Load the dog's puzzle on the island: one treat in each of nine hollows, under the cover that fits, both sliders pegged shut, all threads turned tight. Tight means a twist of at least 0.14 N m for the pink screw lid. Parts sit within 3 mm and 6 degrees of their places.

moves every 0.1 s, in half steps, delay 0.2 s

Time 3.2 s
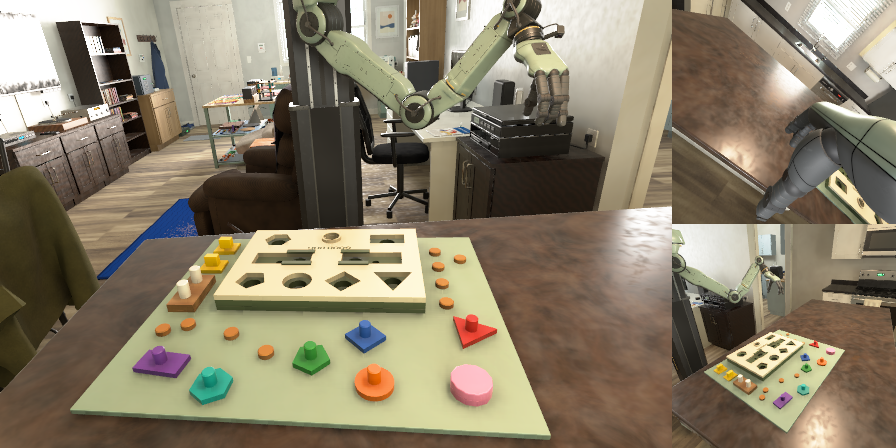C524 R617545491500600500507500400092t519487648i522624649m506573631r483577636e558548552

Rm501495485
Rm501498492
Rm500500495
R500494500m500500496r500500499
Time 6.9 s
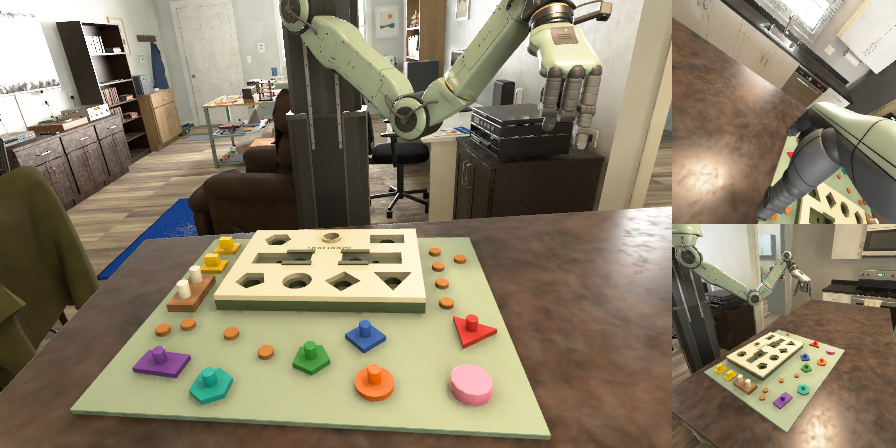C524 R590538417500600500488500401080t520487647i520621650m508552590r487548580e542542488

R489500501500498500500t500510501i500491500
Rt500511501i500491500
Rt500511500i500490500
Rt500511500i500489497
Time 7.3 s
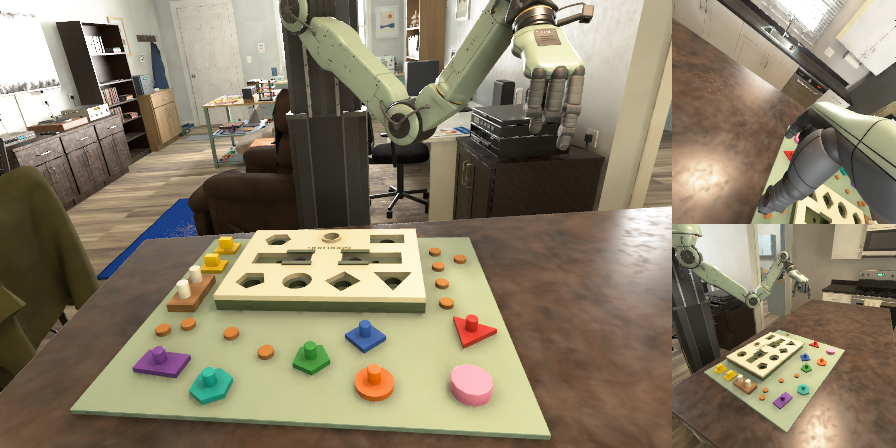C524 R585538418501600499490499401069t520494649i520613650m508552590r487548580e540545489

Rt500510499i500489490
Rt500509496i501490486
Rt500510489i502491484
Rt501511482i502491489
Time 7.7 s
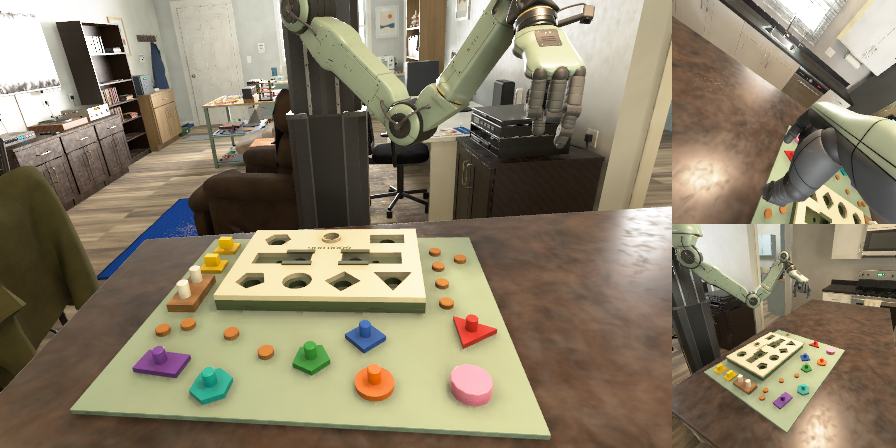C524 R585538418500600499490499400046t520509649i520596644m508552590r487548580e540544488

Rt502508484i501496495
Rt501506490i500497499
Rt501504497i500498500
Rt500503499
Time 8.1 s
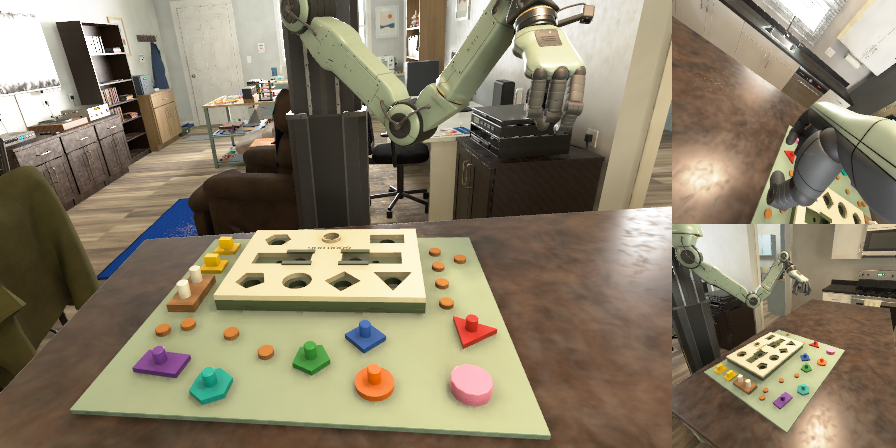C524 R585538418500600499490499400029t521522632i522587630m508552590r487548580e540544488

hold
Rt500502500
R496506500
R484524504500496500500
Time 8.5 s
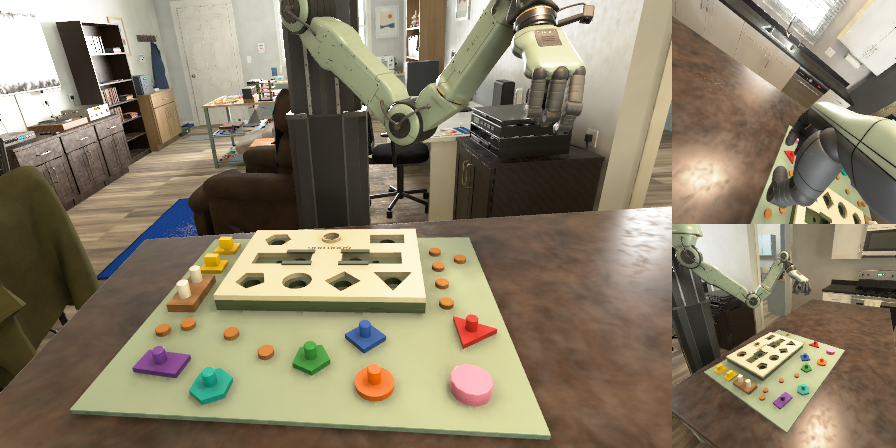C524 R585538418500600499490499400024t522525629i522585631m508552590r487548580e540544488

R471548510500492500500
R457568513500490500500
R449580515498488501500
R445588517498488501500
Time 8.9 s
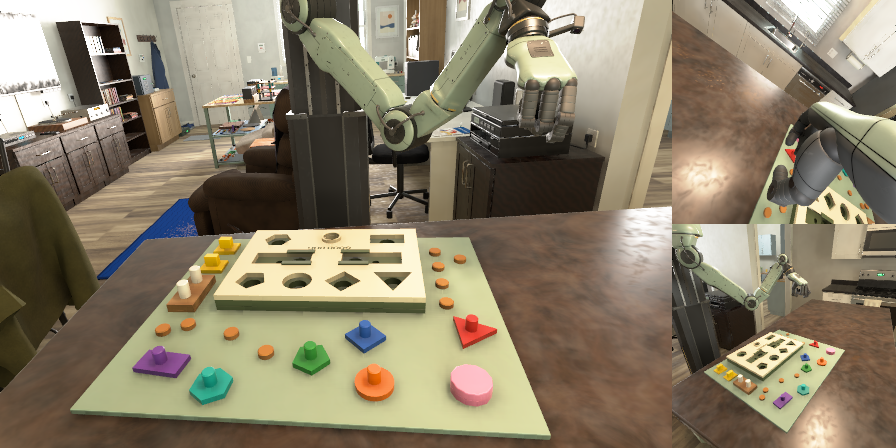C524 R580546419500600499494499400023t522527629i522585631m508552590r487548580e533553492

R445588517500488500500
R445588517500488500500
R446588514500486500500
R446590514500486500500
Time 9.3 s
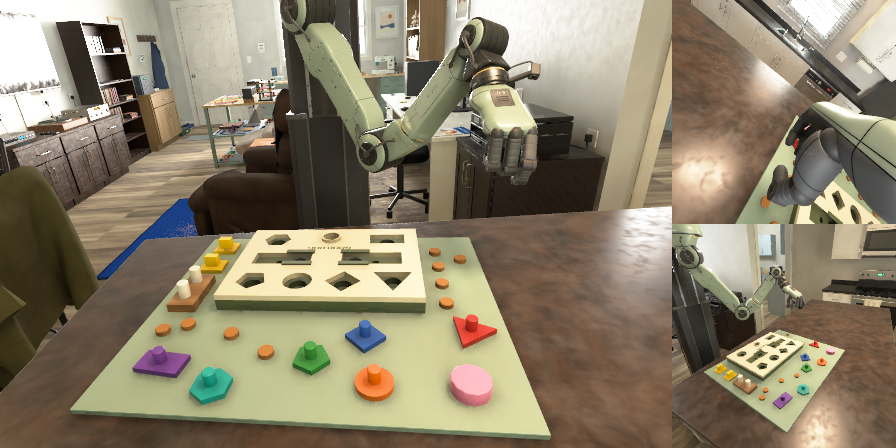C524 R570563422500600498502498400023t522527629i522585631m508552590r487548580e521564500

R451590514500488500500
R458592515497488499500
R469588511497488499500
R483572507500492500500
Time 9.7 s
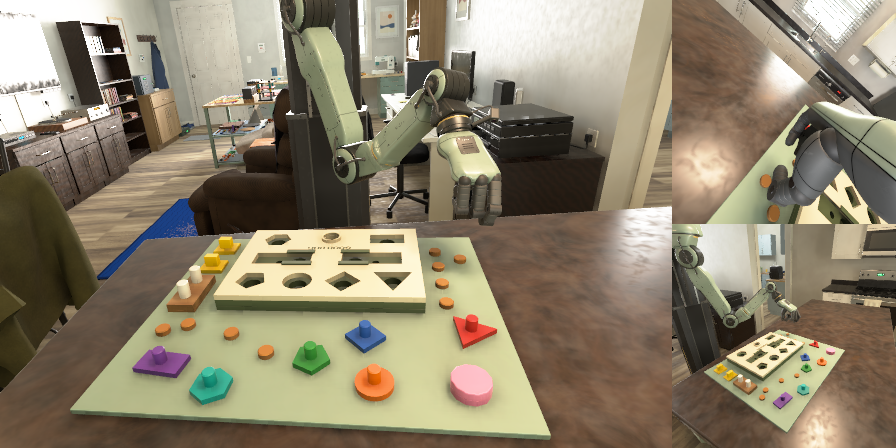C524 R558583425500600498513498401023t522527629i522585631m508552590r487548580e506574512

R492548502500496500500
R497524499
R500506500
hold
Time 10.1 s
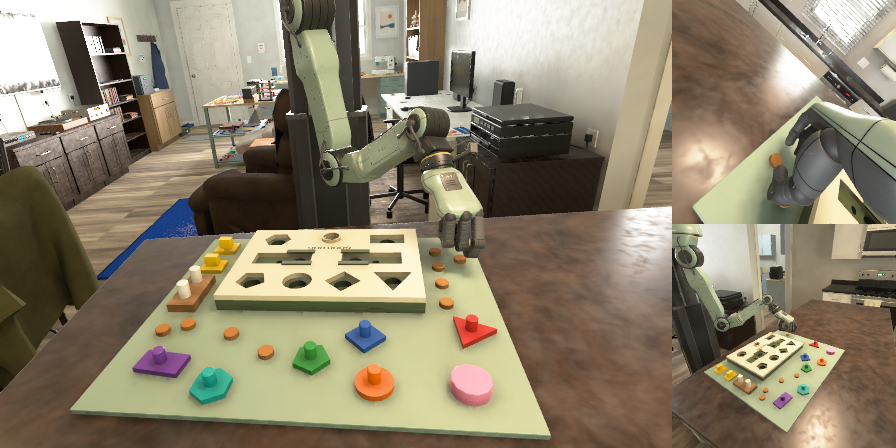C524 R554599427501600497519497402023t522527629i522585631m508552590r487548580e497578521

hold
R500500500
R500504500
R500510500
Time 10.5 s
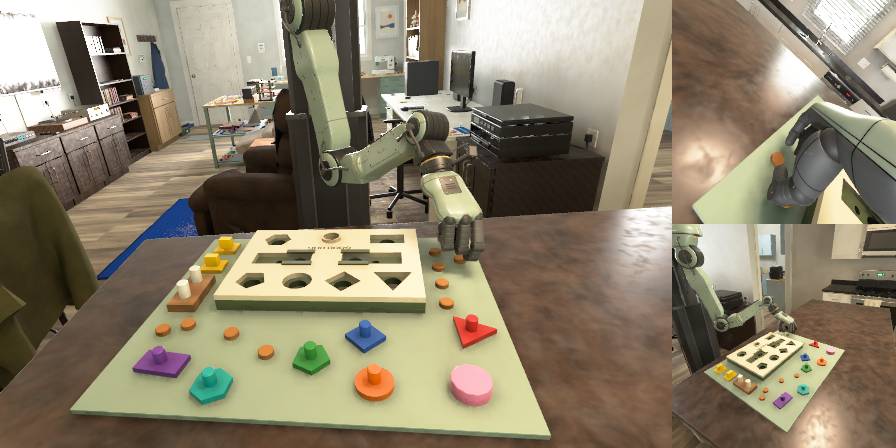C524 R554599427501600497519497402023t522527629i522585631m508552590r487548580e497578521

R500512500
R500510500
R500510500
R500508500
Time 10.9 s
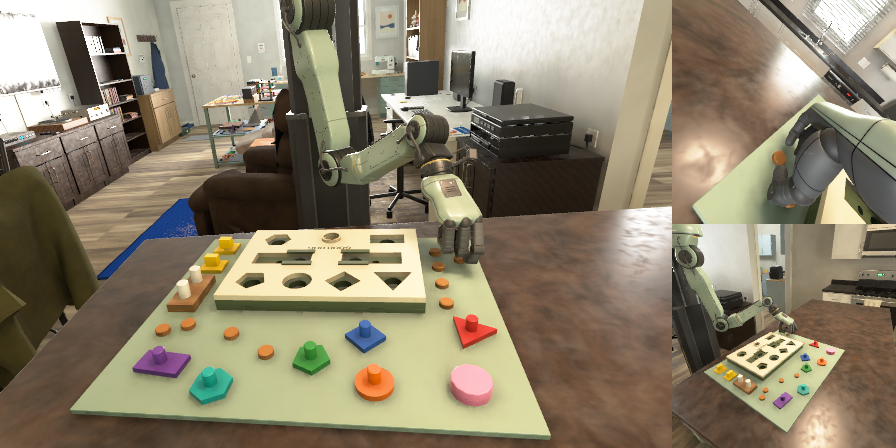C524 R554601427501600497519497402023t522527629i522585631m508552590r487548580e497578522

R500508500
R500506500
R500506500
R500504500
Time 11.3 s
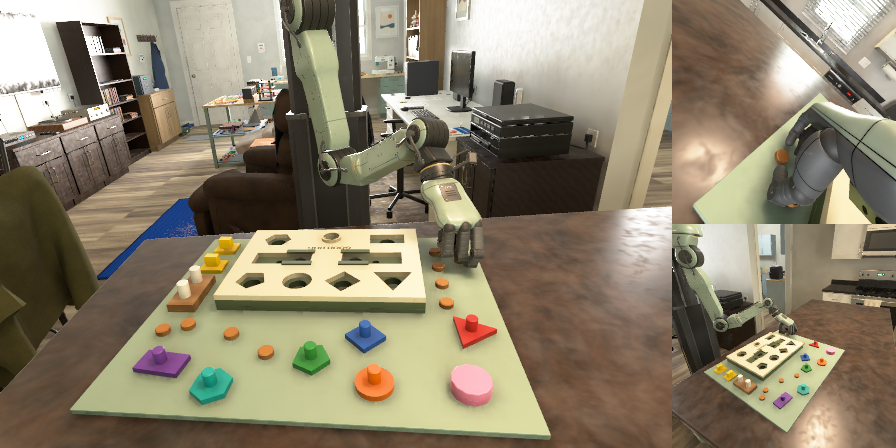C524 R554603427501600497519497402023t522527629i522585631m508552590r487548580e497578522

R498504501
R498506501
R500506500
R500508500
